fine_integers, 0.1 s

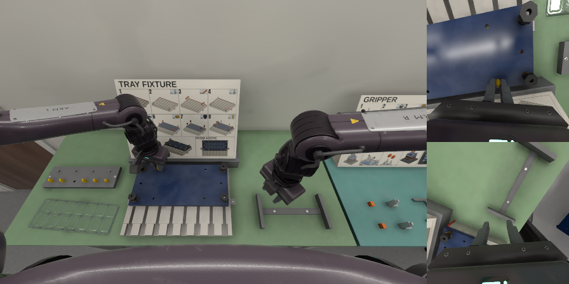R 319 -181 137, 0 0 -100, -86 -52 0, 38. L 444 211 75, -1 0 -100, 26 96 0, 10. Base. Head 0 54. Camera 129 0 675, 58 0 -81, 0 -100 0
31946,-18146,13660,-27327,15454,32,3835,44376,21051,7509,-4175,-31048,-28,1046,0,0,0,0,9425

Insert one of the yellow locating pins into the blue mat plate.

31954,-18131,13660,-27333,15458,28,3835,44402,21054,6994,-4185,-31058,-15,0,-1,-1,0,-2,9425
